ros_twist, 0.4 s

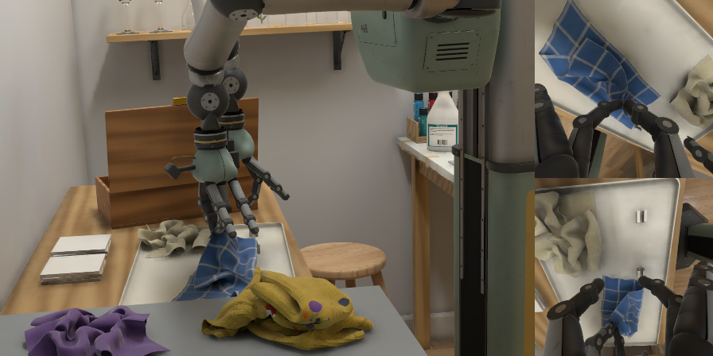R 388 -145 105, 1 0 -100, -99 17 -1, 49, tips 0 -38 145, 23 99 133, 0 29 146, -23 102 129. L 443 -27 92, 0 1 -100, 33 -95 -1, 0, tips 0 9 144, 23 -103 129, 0 -9 146, -23 -101 131. Base. Camera 665 1471 511, -21 -95 -22, -97 22 -5

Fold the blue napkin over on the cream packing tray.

right_twist: {linear: {x: 0.017, y: 0.016, z: -0.012}, angular: {x: 0.00, y: 0.00, z: 0.00}}
right_gripper: {position: 0.041}
right_thumb: {thumb_x: 0.000, thumb_y: 0.001, thumb_z: 0.000}
right_index: {index_x: 0.000, index_y: 0.000, index_z: 0.000}
right_middle: {middle_x: 0.000, middle_y: -0.004, middle_z: 0.001}
right_ring: {ring_x: 0.000, ring_y: 0.003, ring_z: -0.001}
left_twist: {linear: {x: -0.040, y: 0.025, z: 0.020}, angular: {x: 0.01, y: 0.01, z: 0.49}}
left_gripper: {position: 0.000}
left_thumb: {thumb_x: 0.000, thumb_y: 0.000, thumb_z: 0.000}
left_index: {index_x: 0.000, index_y: 0.000, index_z: 0.000}
left_middle: {middle_x: 0.000, middle_y: 0.000, middle_z: 0.000}
left_ring: {ring_x: 0.000, ring_y: 0.000, ring_z: 0.000}
cmd_vel: {linear: {x: 0.000, y: 0.000}, angular: {z: 0.000}}
